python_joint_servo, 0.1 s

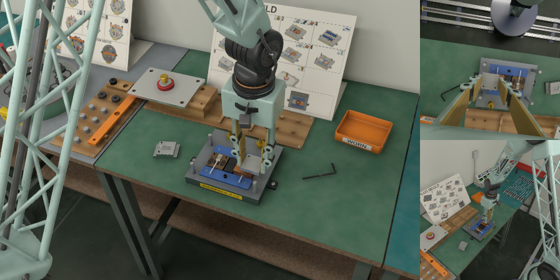R joints 19 28 126 3 26 -22, 590 -183 872, 0 2 -100, -1 100 2, 49. Torso joints 34. Base. Camera -55 -457 1672, 60 36 -72, 44 -90 -9
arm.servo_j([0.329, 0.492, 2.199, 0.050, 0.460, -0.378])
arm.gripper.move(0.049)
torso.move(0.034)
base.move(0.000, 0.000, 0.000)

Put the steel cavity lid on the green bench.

arm.servo_j([0.401, 0.504, 2.169, 0.003, 0.472, -0.409])
arm.gripper.move(0.038)
